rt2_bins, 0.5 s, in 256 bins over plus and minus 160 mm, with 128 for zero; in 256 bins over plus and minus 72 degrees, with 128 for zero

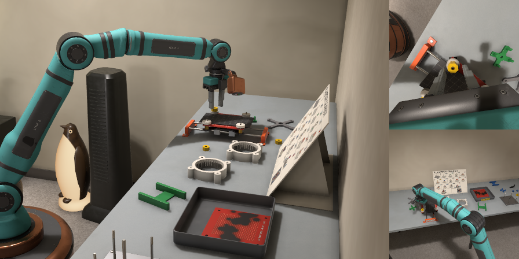R 905 92 102, 0 0 -100, 91 41 0, 40. Base. Camera 358 -1676 687, 23 91 -35, 97 -24 2

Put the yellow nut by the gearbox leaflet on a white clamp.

0 182 60 133 128 127 221 162 128 128 128
